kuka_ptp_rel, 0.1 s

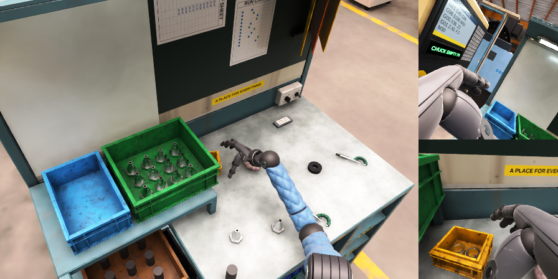R joints -5 43 56 94 41 -66 40, 384 -750 105, 59 10 -80, 33 -93 13, 96, tips 17 -27 115, 31 120 115, 6 121 116, -19 121 112. L joints 59 28 -7 135 64 -79 88, 422 93 448, 10 -96 -28, -97 -2 -26, 96, tips 17 13 122, 29 -106 124, 6 -107 125, -18 -107 121. Torso joints 389. Camera 296 141 1151, 13 -68 -72, -98 -22 4

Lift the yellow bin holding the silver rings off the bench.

R: PTP_REL {A1 0.35, A2 0.22, A3 -0.63, A4 -0.80, A5 -0.56, A6 0.29, A7 0.12}
